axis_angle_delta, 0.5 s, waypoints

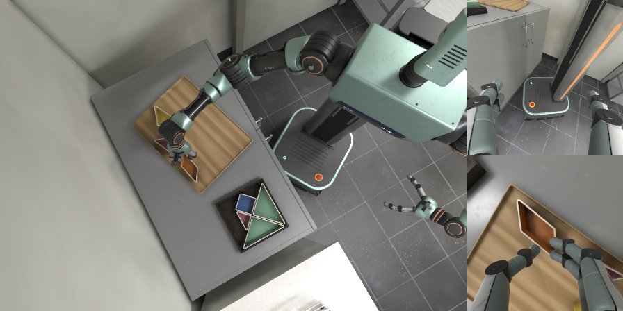R 497 -511 79, 16 16 -97, 42 -91 -8, 15, tips 0 -17 145, 12 15 146, -12 15 146. L 163 325 51, -21 -82 -53, -98 16 14, 126, tips 0 75 145, 12 -74 147, -12 -74 147. Base. Camera 583 -229 1393, -15 -8 -99, -51 86 0

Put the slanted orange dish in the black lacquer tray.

right position: 0.1 0.1 0.0; rotation: -0.89 0.45 0.01 0.2; gripper: 1.4; thumb: 0.0 -0.1 0.0; index: 0.0 -0.1 0.0; middle: 0.0 0.0 0.0
left position: 0.1 0.1 -0.1; rotation: -0.66 0.72 -0.21 0.2
base: -2.5 -5.3 3.2
